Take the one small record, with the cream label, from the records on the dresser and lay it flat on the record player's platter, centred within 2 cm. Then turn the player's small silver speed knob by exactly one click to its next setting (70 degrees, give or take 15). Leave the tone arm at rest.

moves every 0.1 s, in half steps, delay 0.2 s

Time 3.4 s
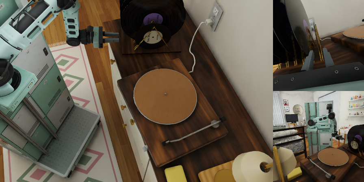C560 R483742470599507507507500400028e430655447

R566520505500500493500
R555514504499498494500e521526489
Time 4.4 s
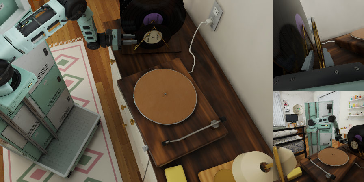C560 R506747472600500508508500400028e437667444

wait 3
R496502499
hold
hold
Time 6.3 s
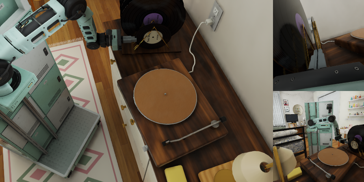C560 R505747472600500508508500400001e437666444

R471476498500500503500
R458460499500500507500
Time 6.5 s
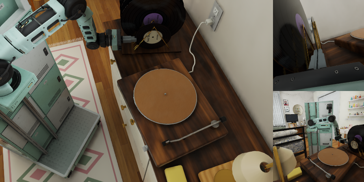C560 R504746472600500508508500400001e436665444

R450446497500500510500
R442434497499502514500
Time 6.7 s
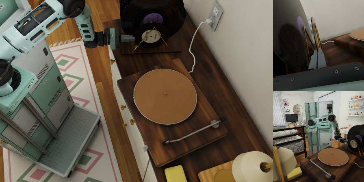C560 R502744472600502508508500400001e436663444

R441426495498502519500
R441422495499500522500e469382459
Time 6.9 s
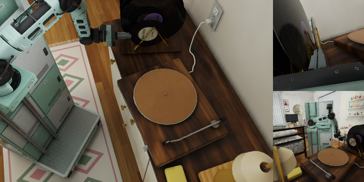C560 R495736471599507508508500400001e432651443

R445424496499500522500
R451428495499500522500
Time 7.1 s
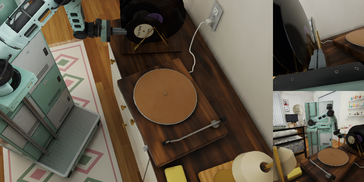C560 R489728471599515507507500400001e429640440

R456432499497500523500
R458432499497500523500
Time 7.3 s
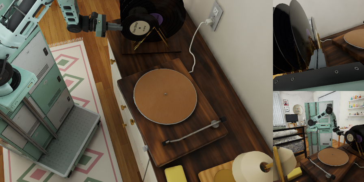C560 R484721470597522507508500400001e426630435

R462436487497500520500
R468444466495500516500
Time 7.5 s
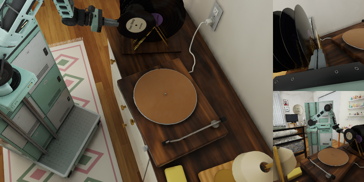C560 R480714470595531507508500400001e421620430

R489460444485500514500
R518482430469500514500
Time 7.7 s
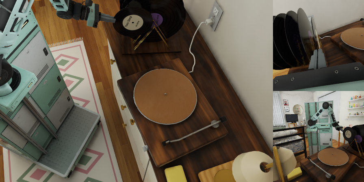C560 R477708467593536507508499400001e417613424

R544504423458498516500
R556516419452498517500
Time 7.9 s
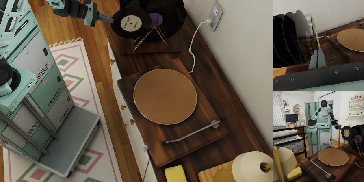C560 R478706461591541504508490401001e415608418

R561520416452496517500
R564522413451496518500
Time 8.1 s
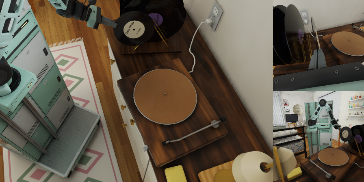C560 R482707455589545499510479403001e415607416

R567522408451498518500
R568524406451498518500
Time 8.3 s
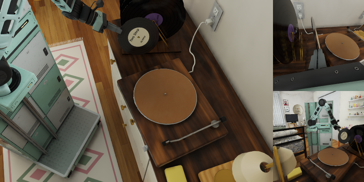C560 R490709444585551490514460409001e418607412

R571526403451498518500
R569524402451498518500
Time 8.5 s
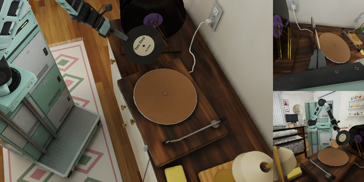C560 R497711435582554482517447417001e421608411

R568520406451498518500
R566520410450496517500
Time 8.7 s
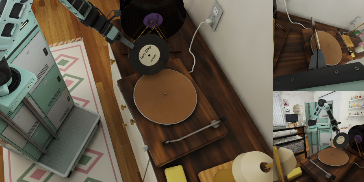C560 R504714425579556474521435427001e424610410

R562520414450494517500
R557520418452492517500e539532492
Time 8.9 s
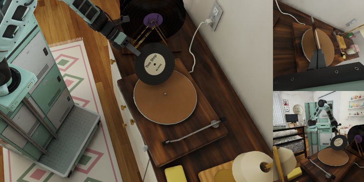C560 R511716416576555465527425439001e428613410

R551522426457494517500e537534491
R544526435462494514500
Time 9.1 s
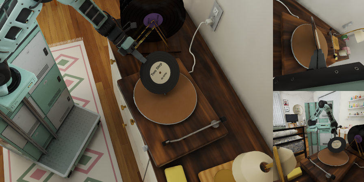C560 R517718408573553458533418453001e432617409

R534530455473494512500
R521534473
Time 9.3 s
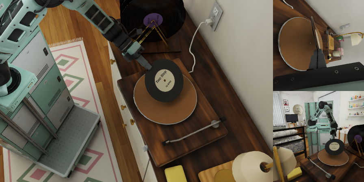C560 R522720401571551452538414465001e436621409

R512536487496498502500
R508534493498500499500
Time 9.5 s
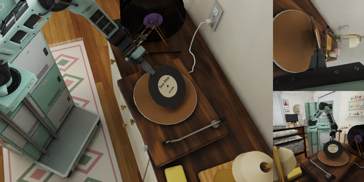C560 R525723398570551450541414471001e439624409

R505524496
hold
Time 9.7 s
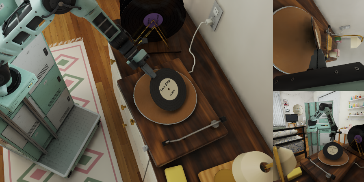C560 R526727397571550450541414471001e441627409

hold
hold
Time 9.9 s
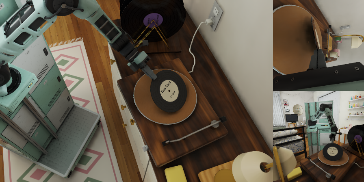C560 R526728397571550450541413471001e442628410

R499504502
R499504502500498500523
hold
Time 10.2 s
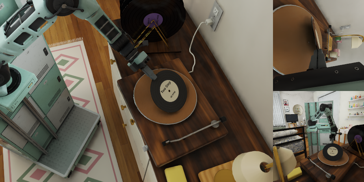C560 R526728397571550450541413471001e442628410

R497502500
hold
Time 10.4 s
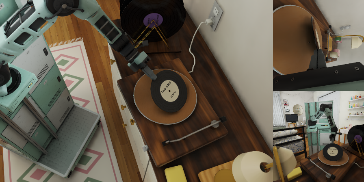C560 R526729397571550450541413472001e442628410

hold
hold
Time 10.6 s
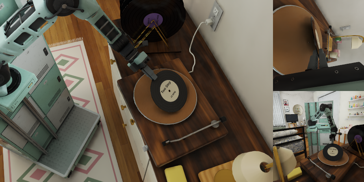C560 R526729397571550450541413472024e442628410

R497502500
R496508502502500501500
R494518505503500502500
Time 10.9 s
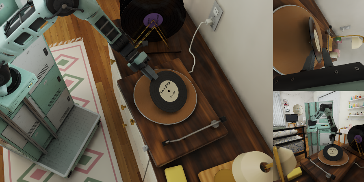C560 R526729397571550450541413472024e442628410

R490528507505500506500
R487538508506500509500
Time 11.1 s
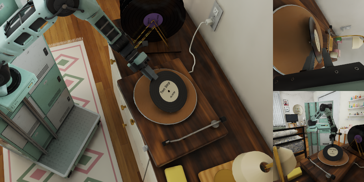C560 R526730397571551451542414471024e442629410

R486544509507500510500
R486546509507500510500
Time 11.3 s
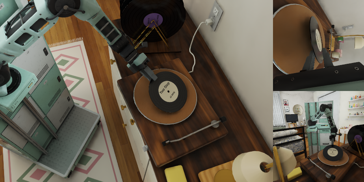C560 R525733398569553452544415469024e443629410

R488544509507500510500
R491542506507500510500
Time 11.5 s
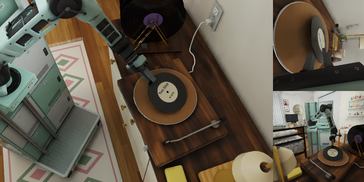C560 R523738399567558453547418467024e444632410

R492536504507500510500
R492530504508500509500
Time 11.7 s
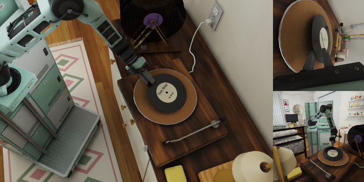C560 R523742399565561455550421465024e446633409

R491522506507500508500
R490516507505500506500
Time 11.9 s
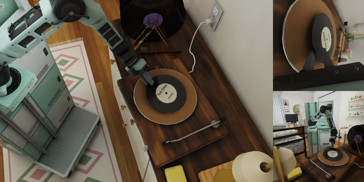C560 R522745399563564456552423464024e446634409

R488508509505500506500
R488504509505500506500
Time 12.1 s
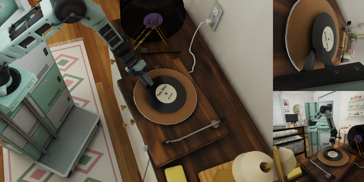C560 R522747400561566457554425462024e447634408

R486502509
R484502508
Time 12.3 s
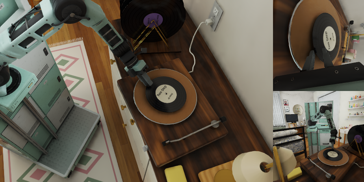C560 R520747401560569459556428460024e447634408

R487500508
hold
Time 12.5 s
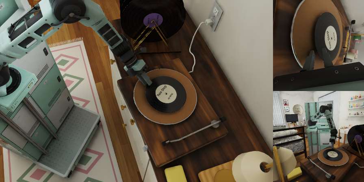C560 R519748402559570459557428460024e446633408

hold
hold
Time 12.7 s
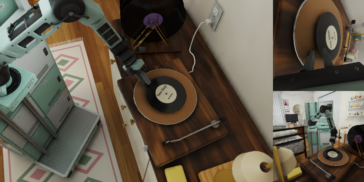C560 R518747402559569459557428460024e446633408

R499488502
R500474500
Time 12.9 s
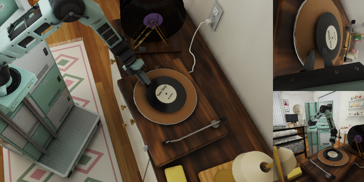C560 R518747402559569459557428460024e446633408

R514460495
R531456486
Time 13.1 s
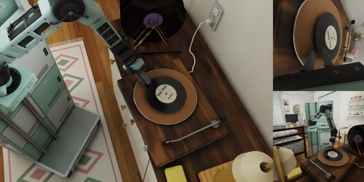C560 R519745402559569459557428460024e445631408

R559472475e511498466
R583494467
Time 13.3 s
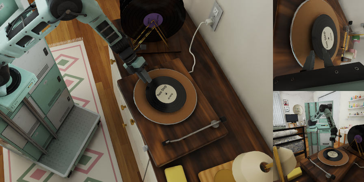C560 R521741401559569459557428460024e444629406

R596510462
R599512462500500500500
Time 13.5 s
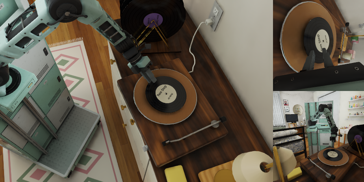C560 R529740398559570459557428460024e447632402

R592510462
R583512467
